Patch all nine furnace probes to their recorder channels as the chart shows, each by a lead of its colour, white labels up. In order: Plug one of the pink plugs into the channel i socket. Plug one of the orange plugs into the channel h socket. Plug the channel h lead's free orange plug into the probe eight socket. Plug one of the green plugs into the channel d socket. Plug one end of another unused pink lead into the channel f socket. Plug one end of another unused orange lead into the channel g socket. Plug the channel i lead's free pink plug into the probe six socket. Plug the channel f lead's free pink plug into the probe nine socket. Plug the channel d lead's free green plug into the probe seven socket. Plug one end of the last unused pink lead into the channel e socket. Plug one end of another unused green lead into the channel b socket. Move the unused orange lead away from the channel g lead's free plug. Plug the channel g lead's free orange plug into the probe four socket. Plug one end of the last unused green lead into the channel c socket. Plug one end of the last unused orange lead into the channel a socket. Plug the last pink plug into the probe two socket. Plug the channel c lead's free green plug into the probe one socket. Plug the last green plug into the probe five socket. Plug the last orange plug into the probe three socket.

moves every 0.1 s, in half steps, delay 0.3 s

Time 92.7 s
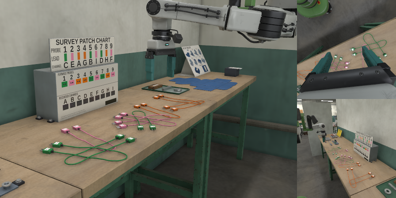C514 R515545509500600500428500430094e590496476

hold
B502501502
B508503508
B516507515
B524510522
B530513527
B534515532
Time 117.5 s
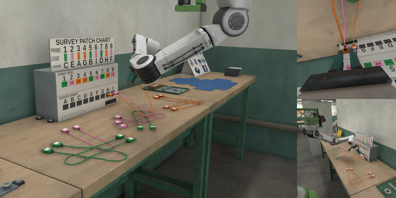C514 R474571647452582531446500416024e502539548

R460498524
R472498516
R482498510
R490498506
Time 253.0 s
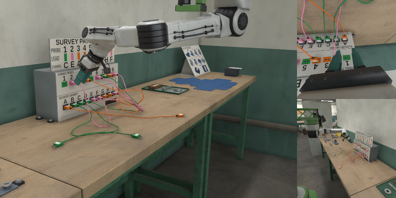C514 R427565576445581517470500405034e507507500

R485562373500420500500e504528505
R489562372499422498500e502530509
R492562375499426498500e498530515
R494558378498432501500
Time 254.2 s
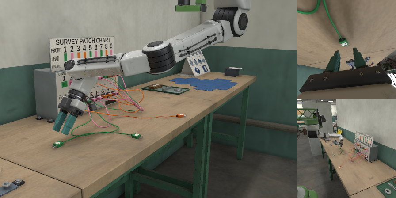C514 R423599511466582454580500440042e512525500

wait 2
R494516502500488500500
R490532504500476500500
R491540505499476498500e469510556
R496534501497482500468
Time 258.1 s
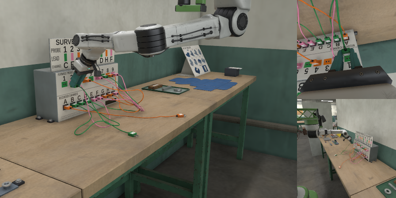C514 R419567582451582529449500414024e504511505

R494498502
hold
hold
hold
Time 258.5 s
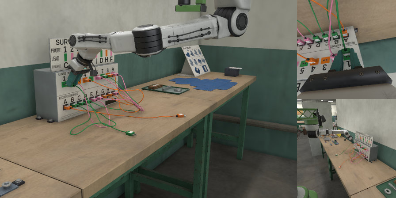C514 R416567584451582529449500414024e503512508

R495500504501500502500
R488502508
R484500512e492492515
R481498511e489492520
R479498513
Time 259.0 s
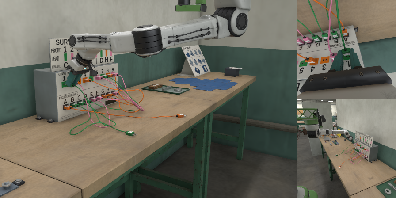C514 R415567584450582529449500414024e503512509

R476500515
R479500513500500503500
R478502514
R481502511
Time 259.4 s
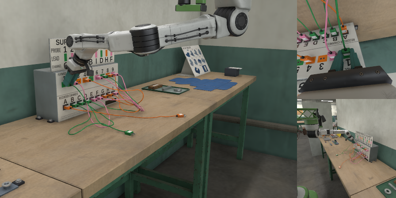C514 R411567586451582529449500414024e500511514

R485500510
R494500505
R503500500
R504500499
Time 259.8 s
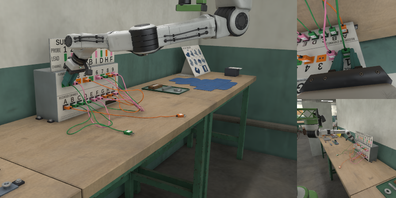C514 R410567587451583528449500414024e500511515

hold
hold
R503500500500500500510
hold
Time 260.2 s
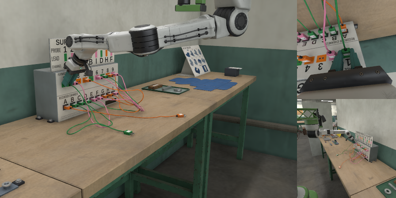C514 R410567587450581529449499414024e500512514

hold
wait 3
R505496496
R524484487
R544472475500504500500e522482449
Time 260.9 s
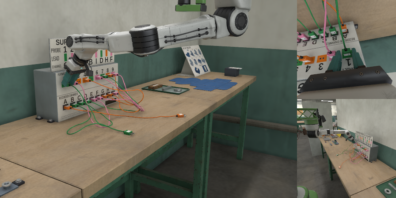C514 R411567587450581529449499414034e500512514

R563474466499524498500e536490432
R575486464499548496500e545510429
R576502468498566494500
R570514474496576495508
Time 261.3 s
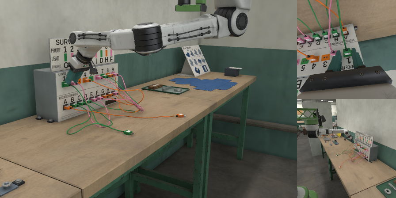C514 R417564583450581530446499416034e503510508

R561524479495578497500
R555530478495578497500
R552530481496578498500e502524509
R550530481496578498500e495512515
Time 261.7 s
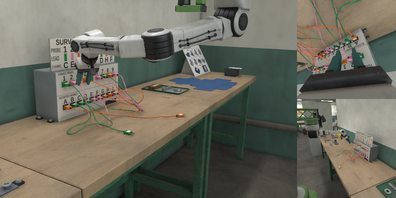C514 R432565577472584547413499450034e511515496

R548532479494578500500e487506522
R545534479493576501500e486504523
R544532478494576502500e481498524
R544530478494578502500e478492527
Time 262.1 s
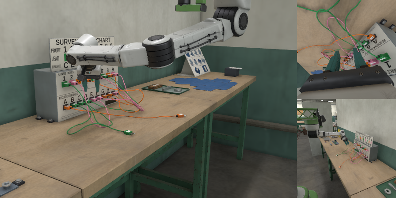C514 R444572572506586551401500512042e511521499

R541530475494578502500
R543532473495576504500
R542530472495576504500
R542530472495576504500e489492515
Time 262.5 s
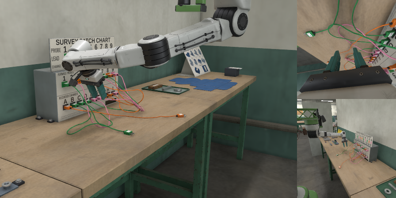C514 R453578568527588539418500557042e509520502

R539530472497576505500e491488508
R540532470500576506500e496490501
R542532469500576506500e502494493
R545532466500576506500e507494486
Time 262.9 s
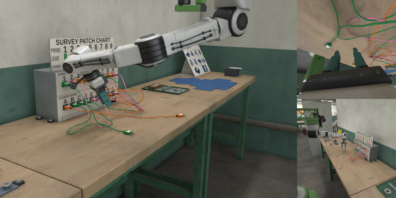C514 R462586561541590514468500595042e506519507

R549532465500576506500e513496478
R551532464500572506500e516494473
R539534472501552504500e513500478
R524532482501528502500
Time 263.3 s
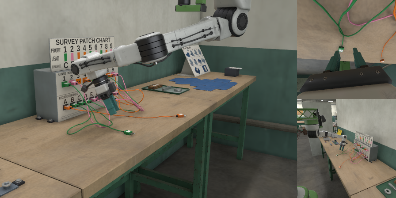C514 R472593554538592491523500597042e507518504

R512522492500512500500
R506510498500504500500
hold
R500500500
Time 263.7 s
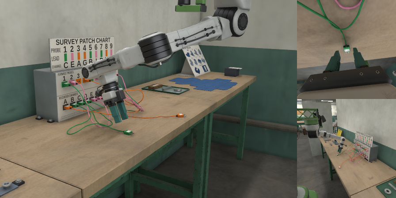C514 R478599550533593482547500588042e509518501

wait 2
R515512493
R527526485500502500500
R528536484
R521538490500502500468
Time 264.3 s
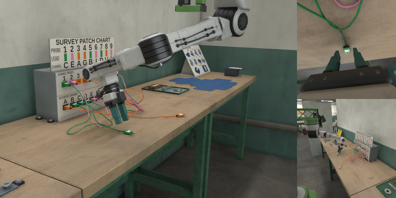C514 R478600549533593482548500588042e510519500

R513532494
R505522496
R502512499
R500504500
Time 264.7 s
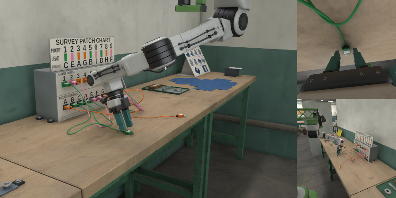C514 R483607547532593481549500587042e513523498

hold
R500500500500500500490
R500500500500500500490
R500500500500500500490
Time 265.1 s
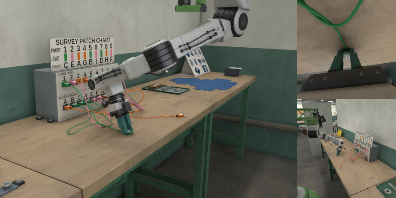C514 R484610546532593481550500587024e513524498

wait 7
R500468500500492500500
R501434502500482500500e501466480
R501406504500460500500e509458468
R502394509502438499500e518464463
R499394514502424499500e522474465
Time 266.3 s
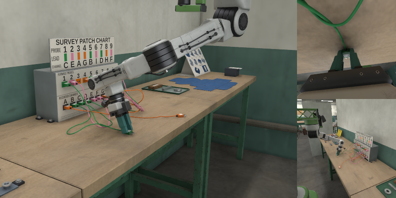C514 R484606546533593482546500589024e513521496

R496402522500420500500e521476469
R489418536499420498500e513484481
R482430550500420497500e503492495
R477448565502422499500e498498501
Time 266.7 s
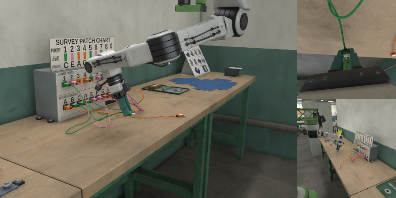C514 R484584549537593500502500600024e518515489

R474464573500422500500e492504509
R471478576500420500500e492506509
R469486577500420500500
R469492577500420500500
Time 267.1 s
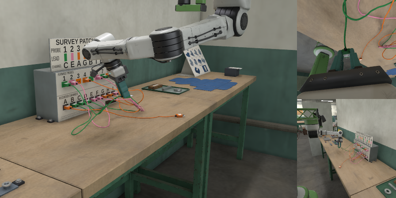C514 R480572558533593518453500588024e518513488

R466494577501420502500
R465494576501420502500e480496523
R466494577500420500500
R465494576500420500500
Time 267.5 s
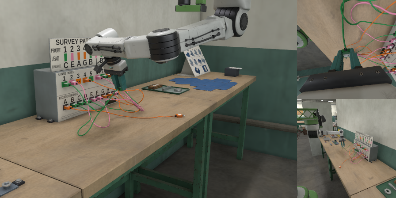C514 R474568574518593533412500548024e515515491

R465494576500420500500
R462492578500420500500e455472561
R459494581500420500500
R450498583500420500500
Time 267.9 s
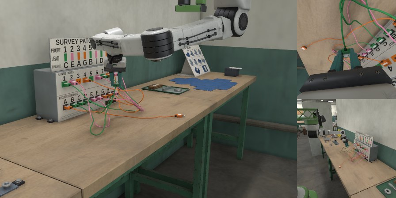C514 R465567593494593537401500484024e508513500

R442500582500422500500
R438504572501436502500
R438508554501452502500e473492587
R446508536500472500500
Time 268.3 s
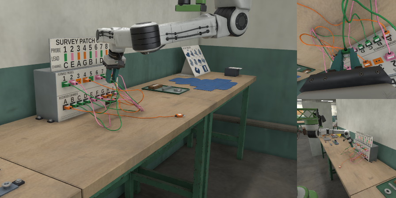C514 R457566608477593529422500438024e500509513

R459502525
R471500515
R481498509
R490500506
